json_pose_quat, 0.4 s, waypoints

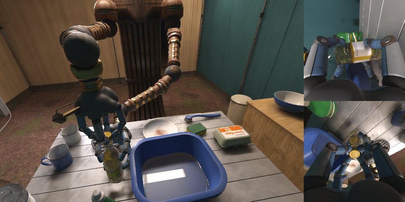R 925 -207 237, -1 0 -100, -100 -4 1, 30, tips 0 -25 178, 25 0 178, 0 25 178, -24 0 178. L 918 -210 87, 98 -8 -19, -20 -69 -69, 81, tips 0 51 178, 51 1 178, -1 -50 178, -51 0 178. Camera 1319 -87 583, -86 9 -50, 14 99 -5
{"right": {"position": [0.925, -0.207, 0.237], "rotation": [0.001, 0.722, -0.692, -0.004], "gripper": 0.030, "thumb": [0.000, -0.025, 0.178], "index": [0.025, 0.000, 0.178], "middle": [0.000, 0.025, 0.178], "ring": [-0.024, 0.000, 0.178]}, "left": {"position": [0.918, -0.210, 0.087], "rotation": [0.217, -0.701, 0.325, -0.597], "gripper": 0.081, "thumb": [0.000, 0.051, 0.178], "index": [0.051, 0.001, 0.178], "middle": [-0.001, -0.050, 0.178], "ring": [-0.051, 0.000, 0.178]}}

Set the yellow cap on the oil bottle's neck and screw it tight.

{"right": {"position": [0.926, -0.208, 0.229], "gripper": 0.015, "thumb": [0.001, -0.012, 0.171], "index": [0.005, -0.002, 0.168], "middle": [0.000, 0.005, 0.167], "ring": [-0.006, 0.001, 0.169]}, "left": {"gripper": 0.067, "thumb": [0.000, 0.039, 0.174], "index": [0.036, -0.006, 0.173], "middle": [0.005, -0.035, 0.173], "ring": [-0.035, 0.008, 0.173]}}
